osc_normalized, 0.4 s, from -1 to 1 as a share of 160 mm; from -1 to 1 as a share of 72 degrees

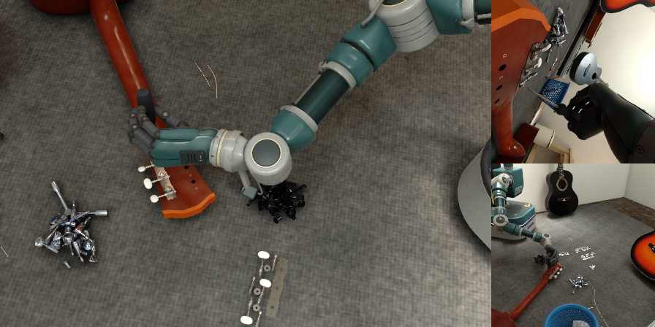R 583 -559 153, -3 -98 -20, 100 -4 2, 18, tips 7 29 123, 23 61 125, 4 62 126, -12 63 122, -26 58 109. Camera 823 -87 1004, -34 -33 -88, -80 60 8

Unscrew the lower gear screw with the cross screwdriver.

[-0.001, 0.004, -0.011, -0.007, 0.004, 0.003, 0.94, 0.000, 0.000, 0.000, 0.000, 0.000, 0.000, 0.000, 0.000, 0.000, 0.000, 0.000, 0.000, -0.007, -0.001, -0.003]
